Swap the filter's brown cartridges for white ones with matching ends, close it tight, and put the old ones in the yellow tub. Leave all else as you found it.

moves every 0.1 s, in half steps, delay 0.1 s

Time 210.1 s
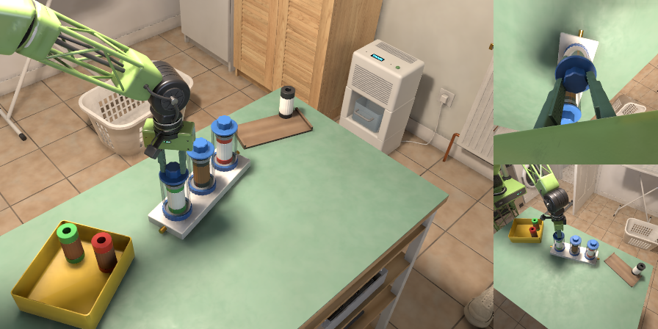C544 R464724471501600500403501525037e381594425

R498500499503580499500
R498500499502580501500
R498500499502580501500
R497500501502580501500
R497500501502580501500
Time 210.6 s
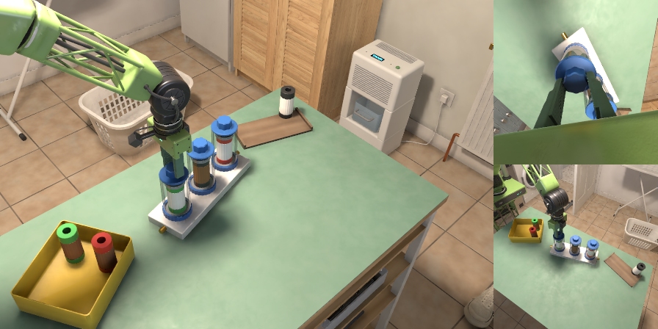C544 R464724471501600499449501586037e381594425

R497500501503580499500
R497500501503580499500
R497500501502580501500
R497500501504580502500
R496500503504580500500
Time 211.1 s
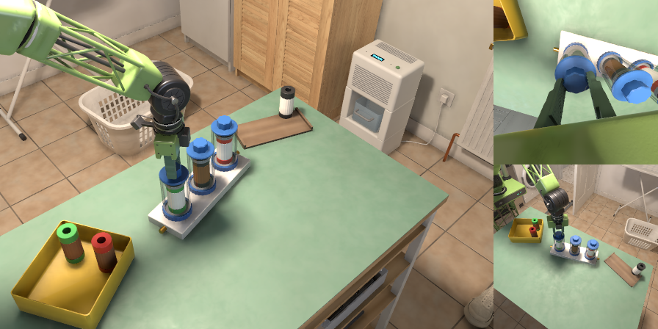C544 R464724471501600499523501597037e381594425

R496500503504578500500
R496500503504578500500
R496500503504580500500
R496500503504580500500
R498500504505580498500
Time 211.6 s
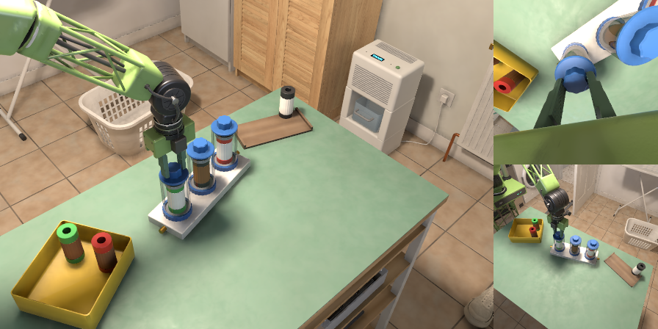C544 R464724471501600498584500554037e381594425

R498500504505580498500
R498500504504580497500
R498500504504574497500
R498500504504564497500
R498500504504560497500
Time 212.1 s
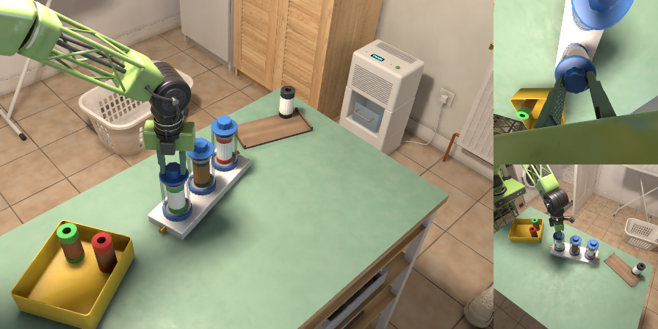C544 R464724471500600499599500486037e381594425

R498500504502558496500
R499500502501542498500
R499498502501518498490
hold
hold
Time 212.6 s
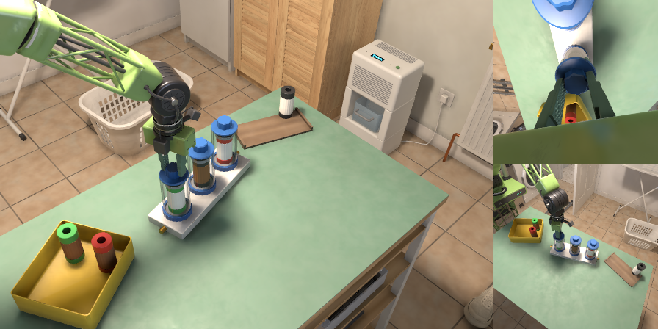C544 R464725471501600500590499457036e381594425

hold
hold
R498498499500522500500
R498498499502542501500
R497498501503548499500
R497498501501548498500
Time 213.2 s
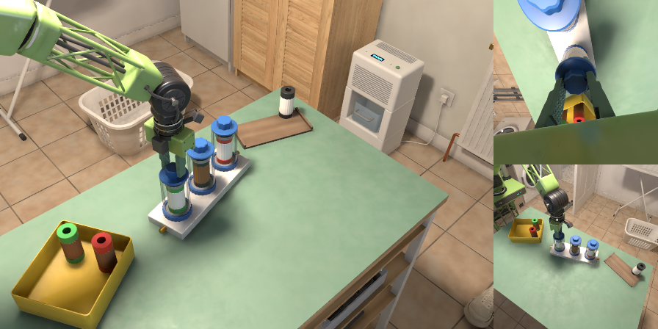C544 R464724471501600500576499435037e381594425

R497500501500532500500
R498500499500516500490
R498500499500508500490
R497500501500506500490
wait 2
R498500499500504500520
